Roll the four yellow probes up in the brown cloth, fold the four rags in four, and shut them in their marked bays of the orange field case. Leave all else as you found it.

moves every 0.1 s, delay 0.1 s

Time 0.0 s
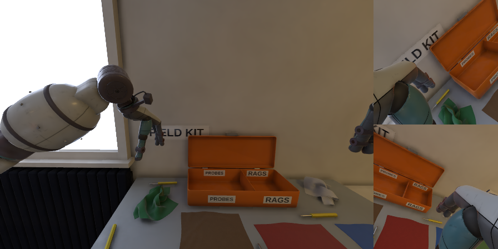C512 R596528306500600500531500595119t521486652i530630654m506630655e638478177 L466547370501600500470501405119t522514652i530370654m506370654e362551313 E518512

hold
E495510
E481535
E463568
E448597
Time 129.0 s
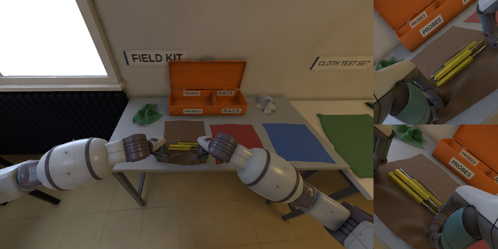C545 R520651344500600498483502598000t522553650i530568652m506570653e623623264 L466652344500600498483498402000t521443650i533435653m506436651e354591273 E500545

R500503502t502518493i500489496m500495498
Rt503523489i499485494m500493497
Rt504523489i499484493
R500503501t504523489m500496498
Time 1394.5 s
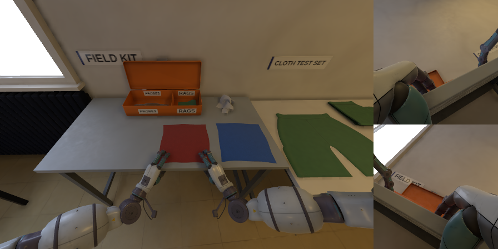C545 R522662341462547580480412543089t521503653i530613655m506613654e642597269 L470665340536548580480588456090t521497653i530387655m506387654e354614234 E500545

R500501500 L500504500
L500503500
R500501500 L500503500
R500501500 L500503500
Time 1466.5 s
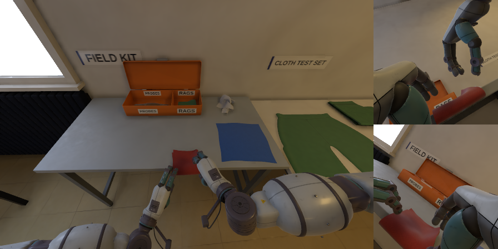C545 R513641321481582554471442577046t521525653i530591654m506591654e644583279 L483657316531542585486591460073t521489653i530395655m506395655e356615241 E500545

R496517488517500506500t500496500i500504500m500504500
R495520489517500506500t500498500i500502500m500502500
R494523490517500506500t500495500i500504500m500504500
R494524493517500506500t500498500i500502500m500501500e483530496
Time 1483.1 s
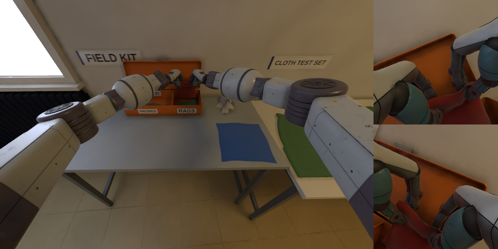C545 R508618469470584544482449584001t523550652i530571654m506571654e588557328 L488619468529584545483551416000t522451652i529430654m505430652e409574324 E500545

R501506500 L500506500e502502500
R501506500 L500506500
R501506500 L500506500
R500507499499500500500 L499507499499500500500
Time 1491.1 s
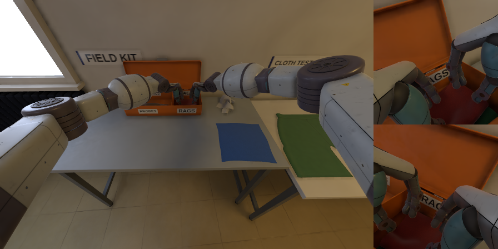C545 R509634447470595507482488598030t521533653i530583654m506584654e589544329 L488635447529595507484512402031t521468653i530416655m506416655e403569323 E500545

R500495497498500500500 L500495497498500500500
R501496497 L500494497
R501495497498500500500 L500494498499500500500
R500494498 L500494498498500500500
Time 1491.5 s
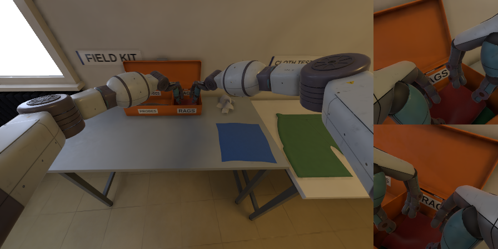C545 R509631446470595505482490598030t521533653i530583654m506584654e590542328 L488632446529595505484510402031t521468653i530416655m506416655e402567323 E500545

R500494498499500500500 L500494497
R500495498499500500500 L500494497
R500495497 L499495497499500500500
R500494497498500500500e500493500 L499495498
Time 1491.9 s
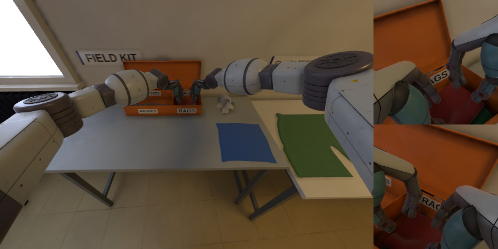C545 R509629445470595503482491598030t521533653i530583654m506584654e591541328 L488630444529596503484509402031t521468653i530416655m506416655e401565323 E500545

R500494498 L500495498498500500500
R499494498 L500495498
R500496497499500500500 L500495498
R501495498498500500500 L500494498499500500500
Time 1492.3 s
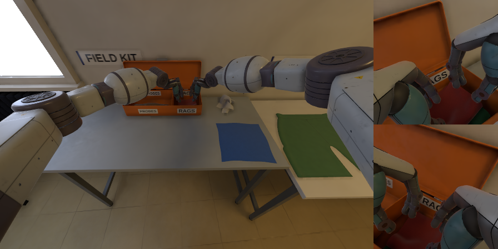C545 R509627444471596502482493598030t521533653i530583654m506584654e592539328 L487628444529596502484507402031t521468653i530416655m506416655e401564324 E500545

R500494498 L501493497498500500500
R500495498499500500500 L500494497
R501494498499500500500 L499495498499501500500
R502494498498500500500 L498494499499500500500
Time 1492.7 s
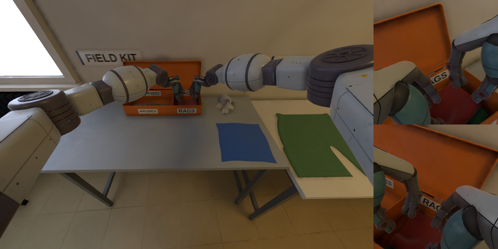C545 R509625443470596500482495598030t521533653i530583654m506584654e592538328 L487626442529596500484505401031t521468653i530416655m506416655e400563323 E500545

R501494498 L499494499498500500500
R501494499498500500500 L499494498498500500500
R501494499 L499495498
R502494499498500500500 L498495498498500500500
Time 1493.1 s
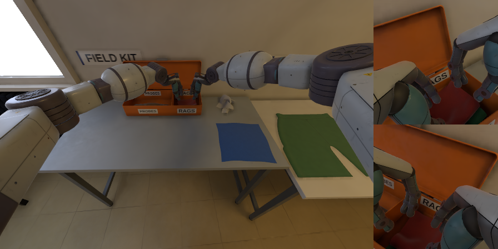C545 R510622442470595497482497598030t521533653i530583654m506584654e593537327 L487623442529596498484503401031t521468653i530416655m506416655e399562323 E500545

R503495498 L498494499
R503494499 L498494499498500500500
R503495499498500500500 L498495499
R502494499 L498495499498500500500
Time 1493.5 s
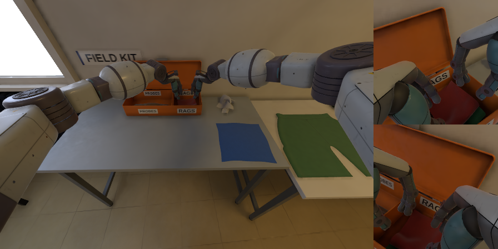C545 R511620441470595496482499598030t521533653i530583654m506584654e594536327 L486621441530595495484500401031t521468653i530416655m506416655e399561324 E500545

R502495499498500500500 L497495499
R502494499 L497494499498500500500
R502495499498500500500 L498494499
R502495499498500500500 L498494499498500500500e500493501
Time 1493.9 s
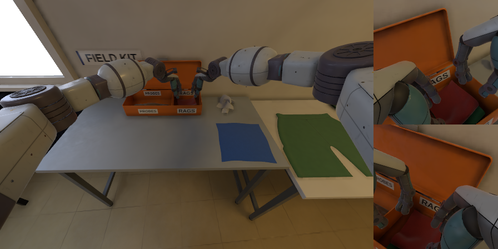C545 R512617441470595493483502598030t521533653i530583654m506584654e595535327 L485618440530595493484498401031t521468653i530416655m506416655e399559324 E500545

R502495499498500500500 L498495499
R502494499 L497494499498500500500
R502494499498500500500 L498495499
R502495499 L498494499498500500500
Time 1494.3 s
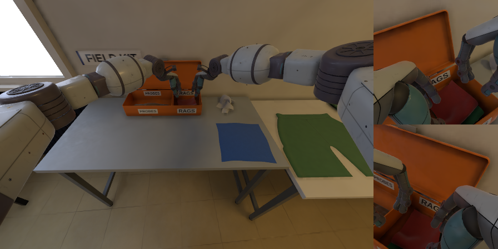C545 R512616440470595491483504598030t521533653i530583654m506584654e596535326 L484617440530595491484496401031t521468653i530416655m506416655e398558324 E500545

R503495499498500500500 L498495499
R503495499 L498495499498500500500
R503494499498500500500e500495500 L497495499
R502495499 L498494499499500500500
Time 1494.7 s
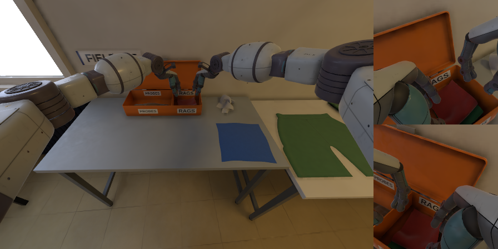C545 R513613440470595489483506598030t521533653i530583654m506584654e596534326 L483614439530595489484493402031t521468653i530416655m506416655e398557324 E500545

R502496499499500500500 L497495499499500500500
R501497500
hold
R500500500
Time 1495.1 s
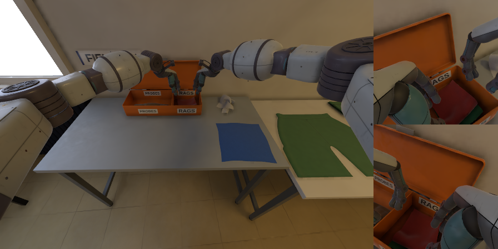C545 R514612439470595488483507598030t521533653i530583654m506584654e596533326 L483613439530595488484492402031t521468653i530416655m506416655e398556324 E500545

hold
L500500499
R503500499500498499500 L502500496499502501500
R507500497500496499500t500499500i500501500 L505500491499503501500t500501500i500499500m500499500
R512500495500494498500 L509500484500505502500
